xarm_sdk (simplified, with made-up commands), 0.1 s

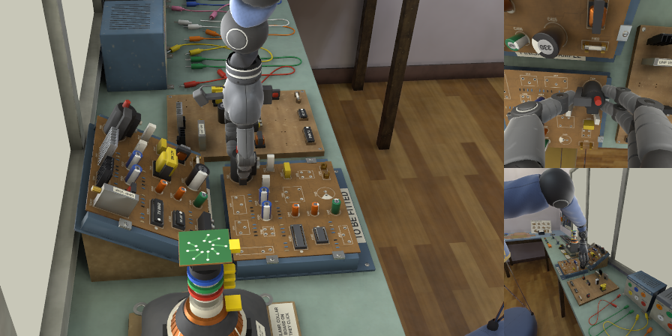R 773 26 846, 0 0 -100, 27 -96 0, 41, tips 0 -31 176, 15 33 177, -15 33 177. Base. Camera 623 946 1591, 11 -76 -64, -99 -16 3
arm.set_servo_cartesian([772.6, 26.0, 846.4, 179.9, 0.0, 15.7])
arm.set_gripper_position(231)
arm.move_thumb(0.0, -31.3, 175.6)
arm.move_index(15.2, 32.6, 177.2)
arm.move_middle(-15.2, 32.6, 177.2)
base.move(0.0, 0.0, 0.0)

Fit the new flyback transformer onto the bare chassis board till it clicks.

arm.set_servo_cartesian([773.8, 26.2, 840.8, 180.2, 0.2, 15.7])
arm.set_gripper_position(153)
arm.move_thumb(0.0, -23.8, 174.1)
arm.move_index(15.2, 26.1, 176.2)
arm.move_middle(-15.2, 26.1, 176.2)
base.move(0.1, 0.1, 0.0)
